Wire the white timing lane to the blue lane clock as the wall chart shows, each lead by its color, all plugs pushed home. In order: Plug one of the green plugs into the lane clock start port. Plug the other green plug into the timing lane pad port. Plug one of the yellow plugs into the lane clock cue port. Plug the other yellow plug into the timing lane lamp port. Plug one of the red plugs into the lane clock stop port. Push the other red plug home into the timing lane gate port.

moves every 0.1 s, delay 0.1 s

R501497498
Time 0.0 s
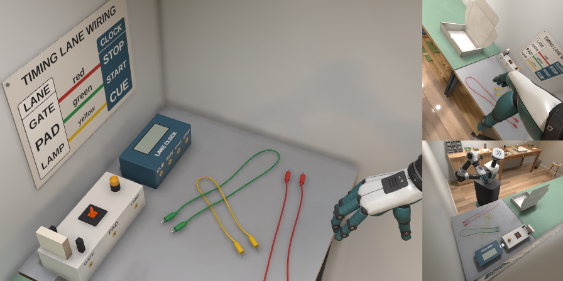C543 R570693393500600500400500505096t515488623i521606624m504606625r487607622l472604602e647703407

hold
Ri501500500r500489501l500498501
Ri502500500m501500500r500458494l502476507
Ri502500500m502500500r502437467l506446496
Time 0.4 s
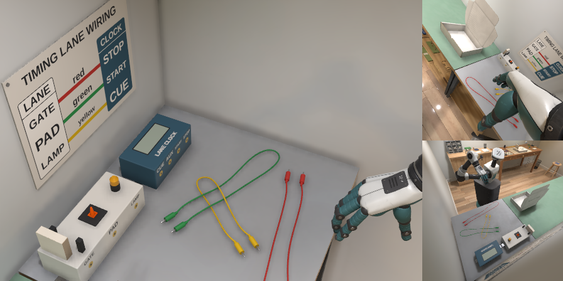C543 R570693393500600500400500505096t515488623i522605624m504606625r487599622l472602603e647703407

Rm502500500r503450448l507440468
Rl505462455
Rl501489465
Rl500500486
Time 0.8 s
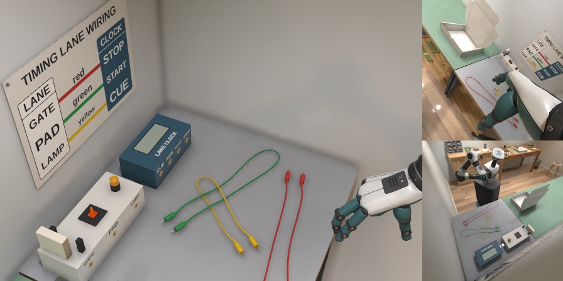C543 R570693393500600500400500505096t515488623i523606624m506606625r490539571l479538566e647703407

Rt500501500i500499500m500499500r500501495l500501494
R498499500t500512501i500485501m500488500
R494501502499501499500
R482509509497504497500t500514501i501487500m500488500
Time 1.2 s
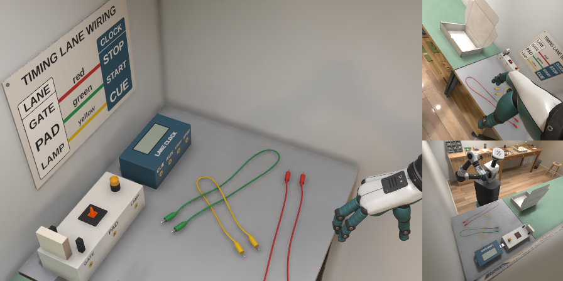C543 R570693394501600499400501505083t515497624i523593625m506597625r490540566l478539560e645704408

R466518517495507495500t500512500i501489500m500488500
R451527524493509494500t500513500i500488500m500488500
R444531528492511494500t500512500i500488500m500488500
R446532528492513496500t500512500i500488500m500488500e469513506
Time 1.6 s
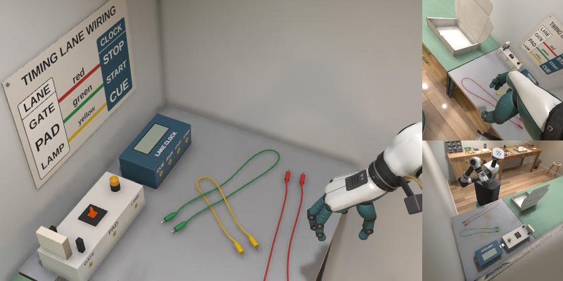C543 R556701401507599491401508514057t515511624i524580625m506584625r490540566l479539560e630711413

R449532528493513498500t500510500i500488500m500488500e490497501
R451533529494514500500t500509500i500495500m500488500e497488497
R453535532496516501500t500508500i500495500m500495500e500479496
R455538533499519501500t500503500m500496500
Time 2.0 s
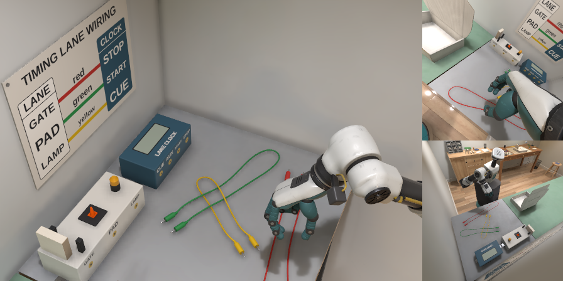C543 R537715411508598479406514530031t515523625i524569625m506569626r490540566l479539560e623711414

R458540533502520501500i500499500m500499500
R461540533504521502500t500505499i499497499m500495499r500500499l500501499
R464540531505521502500t500501500i500499500m500499500r500500499l500501500
R467537528506519502500t500506499i500497500m500497499l500500499
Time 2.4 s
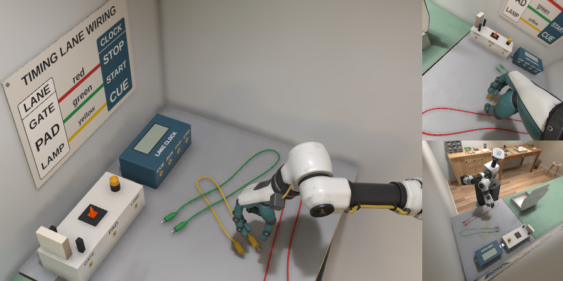C543 R519734426501598480418513557023t515528624i523565625m506565625r490540566l478539559e619700412

R469532525506516502500t500499500i500501500m500501500r500500501l501500500
R475524519504511501500
R483514511503506501500i500502500
R491505505502503501500
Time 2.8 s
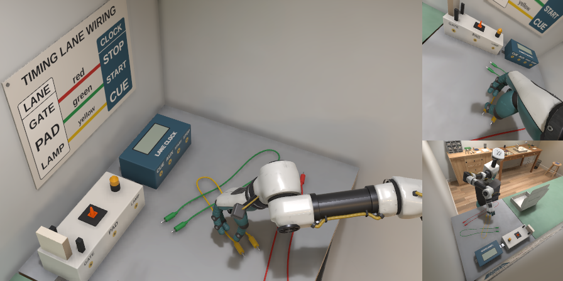C543 R509745434498599485429509569024t515527624i523566625m506566625r490540566l479539559e609690407

R497500501
hold
hold
hold
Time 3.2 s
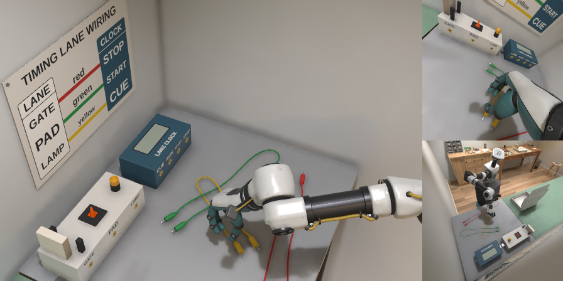C543 R508745434497599486429508570024t515527624i524566625m506566625r490540566l479539559e608689407

hold
R502497498
R503496498
hold
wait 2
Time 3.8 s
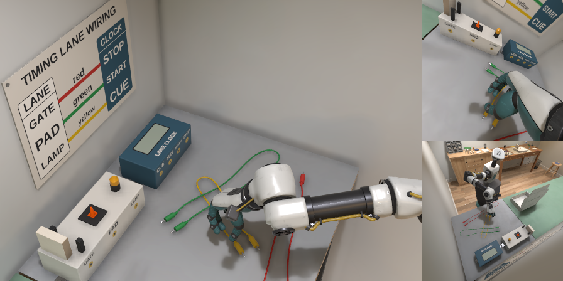C543 R508745434497599486429508570024t515527624i524566625m506566625r490540566l479539559e608689407

hold
R502494499
R502488499e499487498
R503482498500500501500e498478496
R503477498e498468495
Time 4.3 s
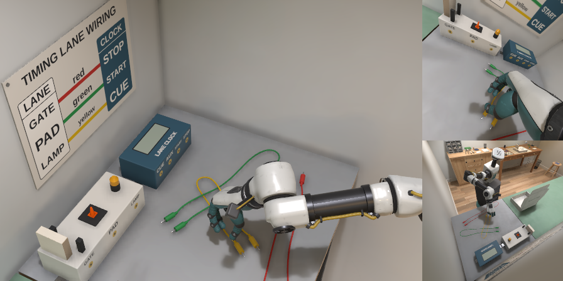C543 R508741434497599486429508570024t515527624i524566625m506566625r490540566l479539559e609685406

R503475498e495464493
R502471499e494460491
R501468499e494459489
R501470499e494463491
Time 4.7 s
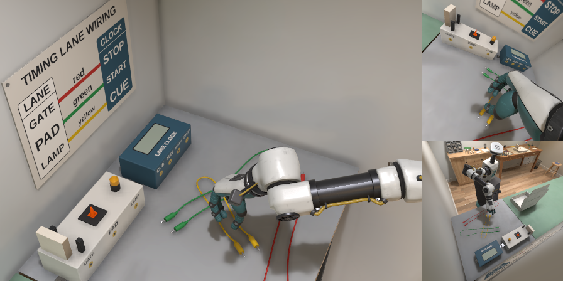C543 R509730434496599486429508570024t515527624i524566625m506566625r490540566l479539559e608670403

R501474499e494467492
R501478499e495470494
R501476499e495470494
R501477498e495471494
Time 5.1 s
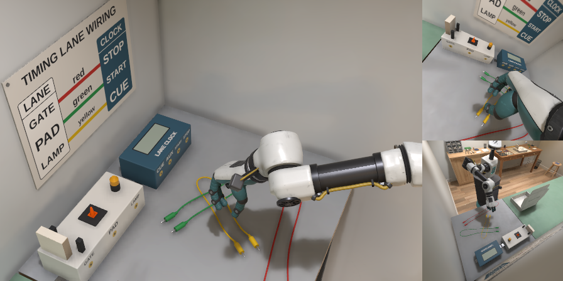C543 R509723434496599486429508570024t515527624i524566625m506566625r490540566l479539559e607661401

R501476498e494472494
R501476499e494473494
R501478499e495475495
R501479499e495476495
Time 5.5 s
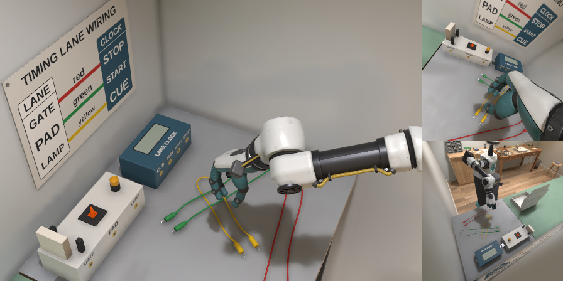C543 R509714434496599486429508570024t515527624i524566625m506566625r490540566l479539559e605649398

R501479498e495476495
R501478498e495476495
R501476498e495475494
R501477499e494476495
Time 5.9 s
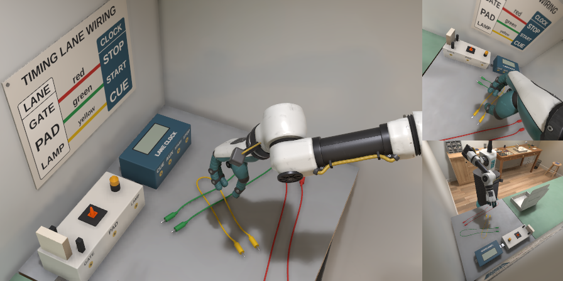C543 R508706434496599486429508570024t515527624i524566625m506566625r490540566l479539559e604639396

R501476499e494476494
R501477499e494477495
R501477498e495477495
R501477498e495478495
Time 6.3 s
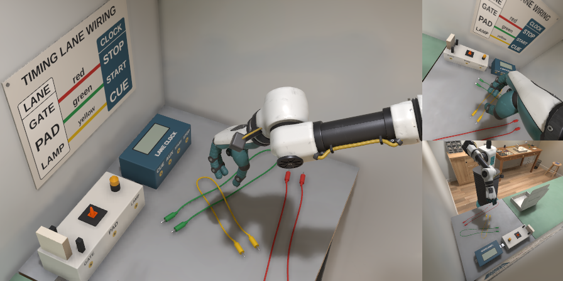C543 R508697434497599486429508570024t515527624i524566625m506566625r490540566l479539559e602627393

R501477498e495478495
R501476499e495478495
R501476499e495478496
R501476499e495478496
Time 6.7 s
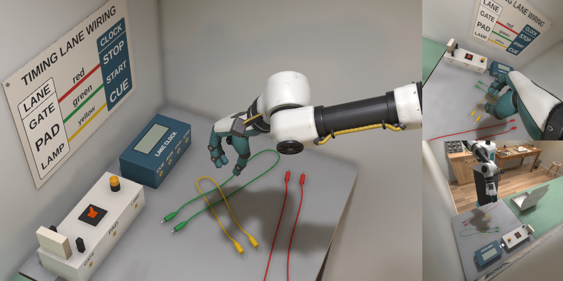C543 R508689434496599486429508570024t515527624i524566625m506566625r490540566l479539559e601620391

R502477498e495478496
R502478498500500499500e495479497
R501482498e495481498
R501487498e495486499
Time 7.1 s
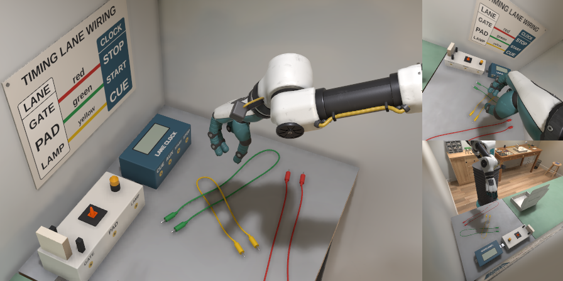C543 R508681434497599485429508570024t515527624i524566625m506566625r490540566l479539559e599609389

R501492499e497492500
hold
hold
hold
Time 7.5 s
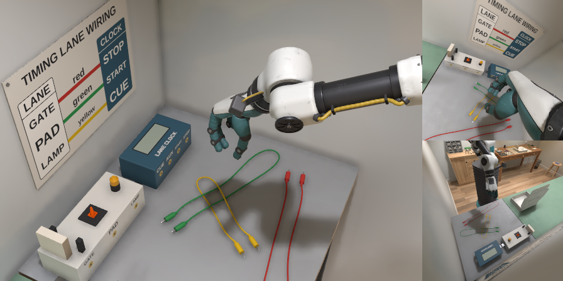C543 R508679434497599485429508570024t515527624i524566625m506566625r490540566l479539559e598607389

hold
hold
hold
B500497502
B500492505
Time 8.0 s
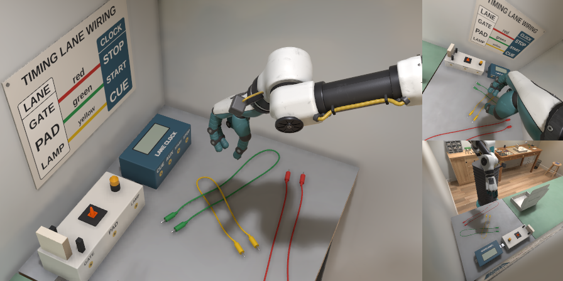C543 R508679434497599486429508570024t515527624i524566625m506566625r490540566l479539559e598607389

B501485508
B501479512
B502473516
B502467519
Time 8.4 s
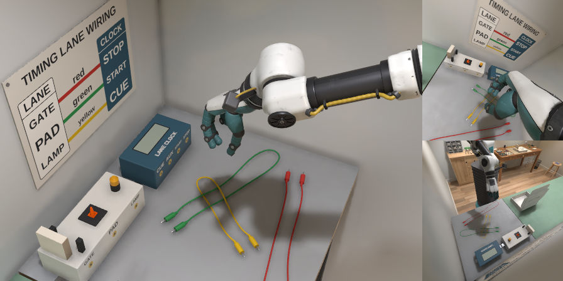C543 R504679437498599485427508568024t515527624i524566625m506566625r490540566l479539559e596607394

B503462522
B503458525
R501497497 B503453527
B503450529
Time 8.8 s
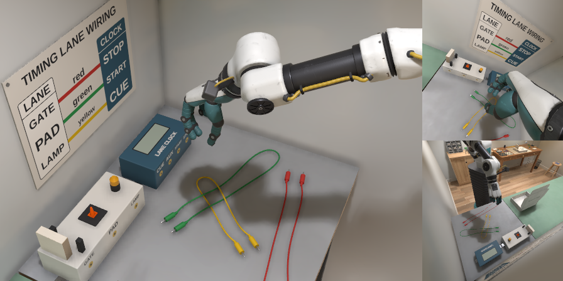C543 R494679444499599485423508563024t515527624i524566625m506566625r490540566l479539559e588607406

B504448530
B504447531
B504446531
B504446532
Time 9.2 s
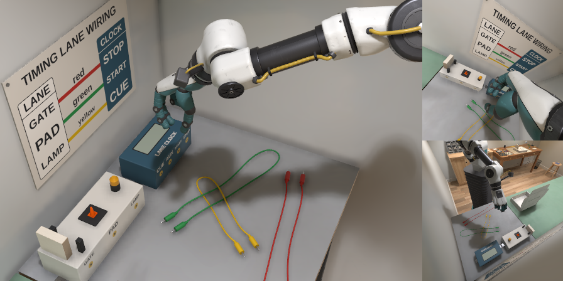C543 R478679454500599485417509555024t515527624i524566625m506566625r490540566l479539559e575607426

B505446532
B504448530
B504450529
B503454527
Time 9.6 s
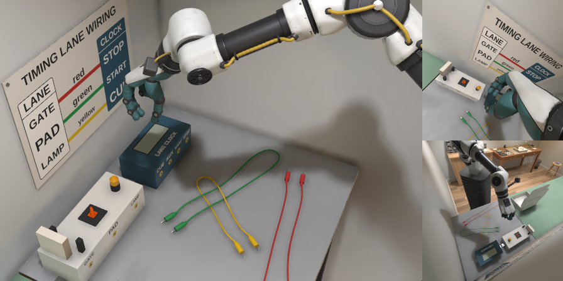C543 R464679460501599485413508549024t515527624i524566625m506566625r490540566l479539559e565607439

B503457525
B502462522
B502468519
B502473516
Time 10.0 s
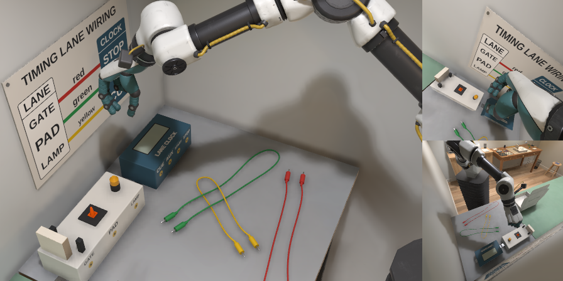C543 R452679465503599485410509542024t515527624i524566625m506566625r490540566l479539559e553607451

B502479512
B501485509
B500491505
hold
